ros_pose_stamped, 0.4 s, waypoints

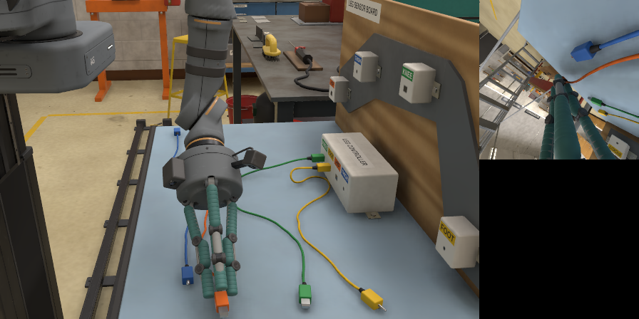R 390 -353 43, 12 -83 -54, -8 54 -84, 20. Base. Camera 414 -881 460, 1 91 -40, 100 -1 0
pose: {position: {x: 0.3905, y: -0.3529, z: 0.0431}, orientation: {x: -0.064, y: 0.876, z: -0.477, w: 0.035}}
gripper: {position: 0.0198}
base: {forward: 0.0000, left: 0.0000, turn_left: 0.000}

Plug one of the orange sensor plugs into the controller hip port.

pose: {position: {x: 0.4871, y: -0.2624, z: 0.0798}, orientation: {x: -0.272, y: 0.836, z: -0.453, w: 0.145}}
gripper: {position: 0.0000}
